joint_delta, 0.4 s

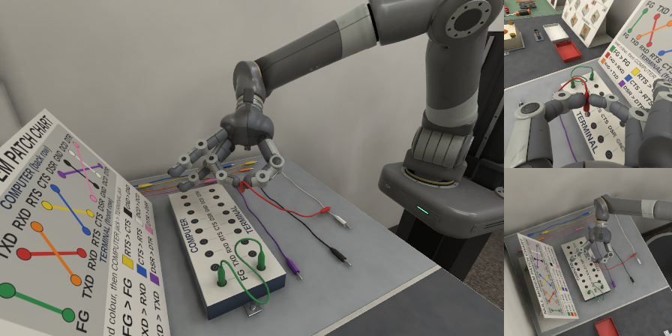R joints -30 34 -57 101 52 106 -66, 667 93 969, 32 78 -54, 93 -36 2, 4, tips 0 -16 157, 30 115 165, 0 11 160, -30 115 166. Torso joints 570. Base. Camera 766 480 1213, -26 -85 -46, -96 29 1

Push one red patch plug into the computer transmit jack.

R478596548487720453503496t500502499i500499501m500497498r500504496 B500500500
